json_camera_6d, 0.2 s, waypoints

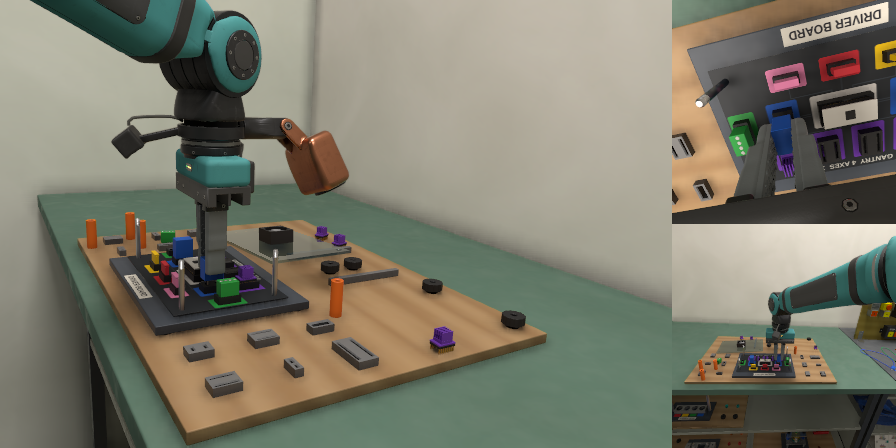R -141 41 626, -5 97 23, -52 -22 82, 14. Camera 256, 5 -97 -23
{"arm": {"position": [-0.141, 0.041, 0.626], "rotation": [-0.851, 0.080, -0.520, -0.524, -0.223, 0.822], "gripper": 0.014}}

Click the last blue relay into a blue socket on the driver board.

{"arm": {"position": [-0.142, 0.052, 0.629], "rotation": [-0.850, 0.079, -0.520, -0.524, -0.223, 0.822], "gripper": 0.006}}
